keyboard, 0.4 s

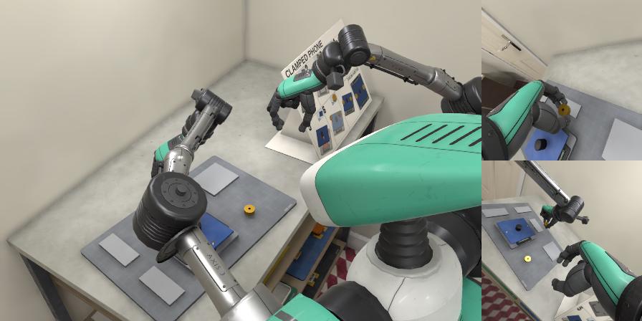R 106 544 779, -1 100 0, -96 -1 29, 34, tips 15 22 124, 24 71 125, 6 72 125, -10 41 66, -21 39 60. L -168 689 766, 0 100 1, 97 0 26, 21, tips 15 -29 124, 23 -65 125, 6 -65 125, -10 -41 57, -21 -40 52. Base. Camera 795, -1 64 77, 100 1 0

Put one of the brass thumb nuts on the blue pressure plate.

R> x1 L> d14 f5 s64 q44 x15 ring -1 -1 0 little 0 -1 -1
